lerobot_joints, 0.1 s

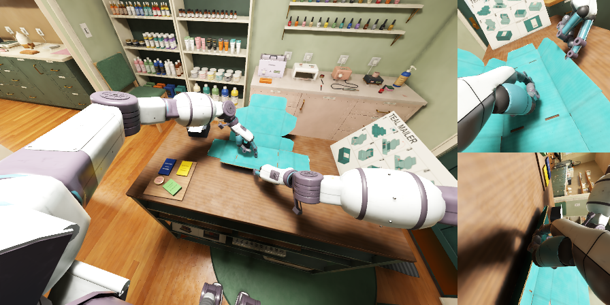R joints 83 52 -111 127 3 -44 18, 558 -78 59, 70 -14 -70, 15 99 -5, 0, tips 45 96 117, 40 137 149, 8 50 80. L joints 85 34 -100 73 123 -56 -59, 688 87 14, -21 2 -98, -8 100 3, 0, tips 45 -96 117, 40 -137 149, 7 -50 80. Torso joints 562. Base. Head 14 49. Camera 111 19 660, 64 16 -75, 25 -97 0
{"right_j1.pos": 83.1, "right_j2.pos": 51.6, "right_j3.pos": -111.0, "right_j4.pos": 127.5, "right_j5.pos": 3.4, "right_j6.pos": -43.9, "right_j7.pos": 18.4, "right_grip.pos": 0, "right_thumb_x.pos": 44.7, "right_thumb_y.pos": 96.0, "right_thumb_z.pos": 117.3, "right_index_x.pos": 40.2, "right_index_y.pos": 136.8, "right_index_z.pos": 149.2, "right_middle_x.pos": 7.8, "right_middle_y.pos": 49.7, "right_middle_z.pos": 80.2, "left_j1.pos": 84.6, "left_j2.pos": 33.5, "left_j3.pos": -100.4, "left_j4.pos": 72.6, "left_j5.pos": 122.8, "left_j6.pos": -56.2, "left_j7.pos": -58.6, "left_grip.pos": 0, "left_thumb_x.pos": 44.7, "left_thumb_y.pos": -96.0, "left_thumb_z.pos": 117.0, "left_index_x.pos": 39.5, "left_index_y.pos": -136.5, "left_index_z.pos": 149.2, "left_middle_x.pos": 7.4, "left_middle_y.pos": -49.5, "left_middle_z.pos": 79.8, "t1.pos": 561.7, "forward.pos": 0.0, "left.pos": 0.0, "turn_left.pos": 0.0, "pan.pos": 14.4, "tilt.pos": 48.6}

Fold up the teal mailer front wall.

{"right_j1.pos": 92.1, "right_j2.pos": 49.8, "right_j3.pos": -114.4, "right_j4.pos": 124.2, "right_j5.pos": 20.2, "right_j6.pos": -38.3, "right_j7.pos": 15.7, "right_grip.pos": 0, "right_thumb_x.pos": 44.2, "right_thumb_y.pos": 95.8, "right_thumb_z.pos": 116.9, "right_index_x.pos": 37.1, "right_index_y.pos": 138.2, "right_index_z.pos": 148.7, "right_middle_x.pos": 7.8, "right_middle_y.pos": 49.8, "right_middle_z.pos": 80.2, "left_j1.pos": 85.2, "left_j2.pos": 33.0, "left_j3.pos": -101.6, "left_j4.pos": 72.7, "left_j5.pos": 121.4, "left_j6.pos": -56.0, "left_j7.pos": -57.1, "left_grip.pos": 0, "left_thumb_x.pos": 44.6, "left_thumb_y.pos": -95.9, "left_thumb_z.pos": 117.0, "left_index_x.pos": 37.6, "left_index_y.pos": -131.3, "left_index_z.pos": 151.0, "left_middle_x.pos": 7.3, "left_middle_y.pos": -49.6, "left_middle_z.pos": 79.8, "t1.pos": 561.4, "forward.pos": 0.0, "left.pos": 0.2, "turn_left.pos": 0.0, "pan.pos": 14.2, "tilt.pos": 48.5}
